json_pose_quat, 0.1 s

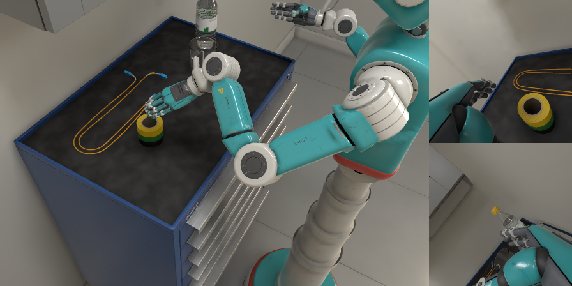R 328 -183 216, 61 77 17, 79 -58 -22, 63, tips 10 -8 81, 14 69 82, 3 70 83, -8 70 80, -19 69 68. L 429 193 133, 39 -12 -91, -54 -83 -12, 63, tips 10 18 75, 14 -79 76, 3 -80 77, -8 -80 75, -19 -78 60. Camera 50 700 726, 30 -59 -75, -87 -49 4
{"right": {"position": [0.328, -0.183, 0.216], "rotation": [0.407, -0.607, -0.212, -0.648], "gripper": 0.063, "thumb": [0.010, -0.008, 0.081], "index": [0.014, 0.069, 0.082], "middle": [0.003, 0.070, 0.083], "ring": [-0.008, 0.070, 0.080], "little": [-0.019, 0.069, 0.068]}, "left": {"position": [0.429, 0.193, 0.133], "rotation": [0.001, 0.934, -0.291, 0.208], "gripper": 0.063, "thumb": [0.010, 0.018, 0.075], "index": [0.014, -0.079, 0.076], "middle": [0.003, -0.080, 0.077], "ring": [-0.008, -0.080, 0.075], "little": [-0.019, -0.078, 0.060]}}

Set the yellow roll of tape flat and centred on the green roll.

{"done": true}
